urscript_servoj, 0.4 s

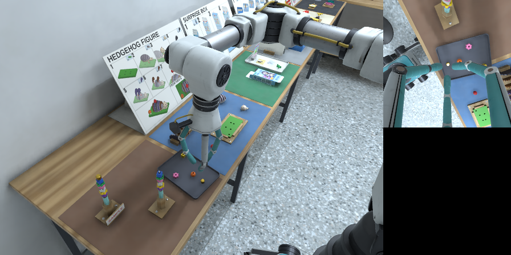R joints 91 28 -87 104 -93 92 -43, 460 -2 111, 1 0 -100, 48 -88 0, 23, tips 0 -18 199, 15 9 199, -15 9 199. Torso joints 288. Camera 301 448 671, 29 -68 -67, -91 -42 4
servoj([1.5957, 0.4838, -1.5173, 1.8119, -1.6289, 1.6054, -0.7475])
rq_move(222)
set_thumb([0.000, -0.018, 0.199])
set_index([0.015, 0.009, 0.199])
set_middle([-0.015, 0.009, 0.199])
set_torso([0.288])

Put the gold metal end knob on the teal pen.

servoj([1.5088, 0.5029, -1.5862, 1.8147, -1.7253, 1.5172, -0.7770])
set_middle([-0.015, 0.009, 0.200])
